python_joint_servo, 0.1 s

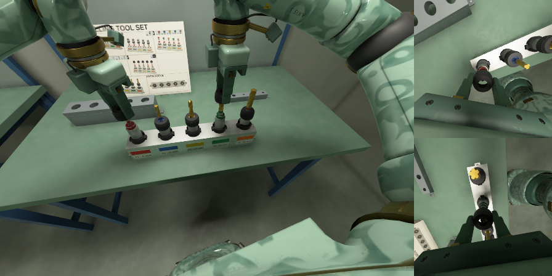R joints 116 39 -78 105 155 -135 -145, 485 -169 208, 0 0 -100, -100 10 0, 40. L joints 110 23 -76 91 -135 136 153, 527 93 189, 1 0 -100, -72 -70 -1, 40. Torso joints 213. Base. Camera 195 -25 420, 59 -20 -78, -32 -95 0
right.servo_j([2.021, 0.677, -1.360, 1.831, 2.701, -2.354, -2.532])
right.gripper.move(0.040)
left.servo_j([1.928, 0.410, -1.320, 1.592, -2.352, 2.370, 2.662])
left.gripper.move(0.040)
torso.move(0.213)
base.move(0.000, 0.000, 0.000)

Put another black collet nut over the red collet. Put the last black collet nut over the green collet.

right.servo_j([1.961, 0.686, -1.346, 1.864, 2.640, -2.329, -2.537])
right.gripper.move(0.030)
left.servo_j([1.861, 0.419, -1.318, 1.627, -2.376, 2.326, 2.702])
left.gripper.move(0.030)
